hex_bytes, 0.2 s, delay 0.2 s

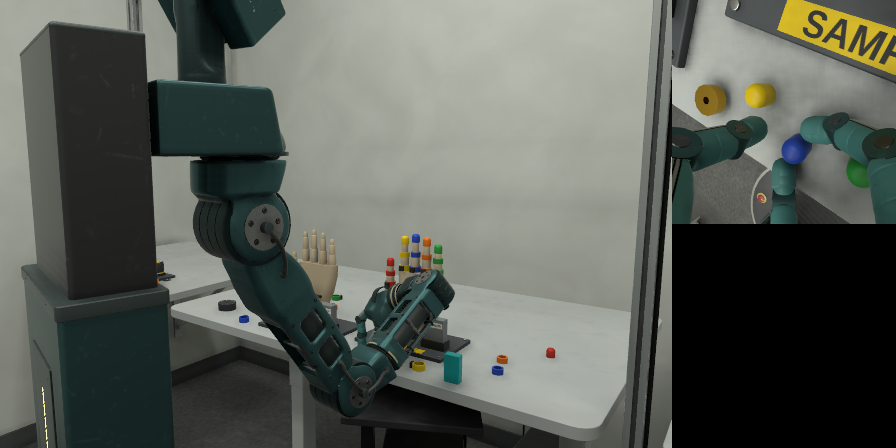R 72 439 1151, -32 88 36, 58 48 -65, 29, tips 0 -23 152, 20 11 152, -20 11 152. Base. Camera 459, 0 14 99, 100 0 0

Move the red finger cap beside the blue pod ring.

8157AC740800800800C0E8007E88008077FF7F77FE8037F6800800800
